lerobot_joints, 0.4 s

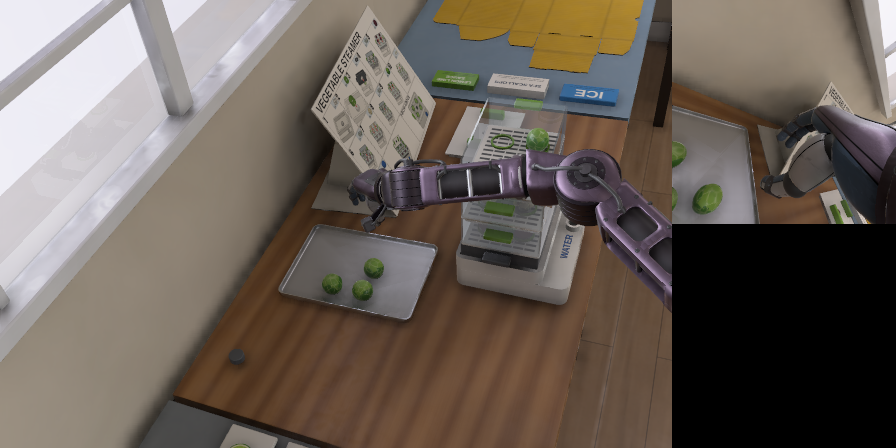R joints 106 38 -120 61 60 -50 66, 706 -345 167, 21 -20 -96, 87 -42 28, 45, tips 13 11 104, 20 68 105, 5 68 105, -9 34 56, -18 33 50. Torso joints 636. Base. Camera 151 486 1057, 45 -59 -67, -85 -50 -13
{"j1.pos": 105.7, "j2.pos": 37.7, "j3.pos": -120.2, "j4.pos": 60.6, "j5.pos": 60.1, "j6.pos": -50.2, "j7.pos": 66.2, "grip.pos": 56, "thumb_x.pos": 13.0, "thumb_y.pos": 10.7, "thumb_z.pos": 104.3, "index_x.pos": 20.2, "index_y.pos": 68.2, "index_z.pos": 105.2, "middle_x.pos": 5.1, "middle_y.pos": 68.0, "middle_z.pos": 105.2, "ring_x.pos": -8.6, "ring_y.pos": 33.6, "ring_z.pos": 55.6, "little_x.pos": -18.2, "little_y.pos": 32.6, "little_z.pos": 50.3, "t1.pos": 636.0, "forward.pos": 0.0, "left.pos": 0.0, "turn_left.pos": 0.0}

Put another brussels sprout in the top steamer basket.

{"j1.pos": 100.2, "j2.pos": 33.8, "j3.pos": -118.9, "j4.pos": 56.5, "j5.pos": 57.3, "j6.pos": -46.2, "j7.pos": 70.0, "grip.pos": 56, "thumb_x.pos": 13.1, "thumb_y.pos": 10.8, "thumb_z.pos": 104.4, "index_x.pos": 20.2, "index_y.pos": 68.3, "index_z.pos": 105.2, "middle_x.pos": 5.1, "middle_y.pos": 68.1, "middle_z.pos": 105.3, "ring_x.pos": -8.7, "ring_y.pos": 33.8, "ring_z.pos": 54.8, "little_x.pos": -18.0, "little_y.pos": 32.5, "little_z.pos": 50.3, "t1.pos": 636.0, "forward.pos": -0.2, "left.pos": 0.0, "turn_left.pos": 0.0}
